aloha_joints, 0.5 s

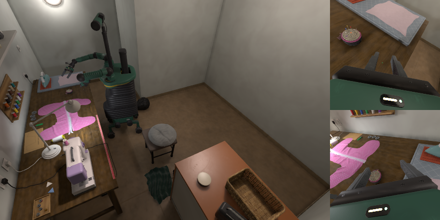R joints 62 100 86 80 -55 39 126, 685 -222 978, 56 64 -52, 76 -66 0, 96. L joints 23 84 53 119 8 -37 98, 479 -117 866, 47 -60 -64, -79 -62 0, 40. Torso joints 708. Base. Camera -81 2087 2211, -23 -71 -67, -96 27 4
[0.401, 1.460, 0.928, 2.085, 0.142, -0.646, 1.703, 0.36, 1.087, 1.738, 1.501, 1.391, -0.954, 0.678, 2.191, 0.87, 0.708, 0.000, 0.000, 0.000]

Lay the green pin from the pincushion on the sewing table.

[0.444, 1.362, 0.967, 2.179, 0.204, -0.647, 1.706, 0.36, 1.087, 1.737, 1.501, 1.390, -0.953, 0.678, 2.191, 0.87, 0.708, 0.000, 0.000, 0.000]
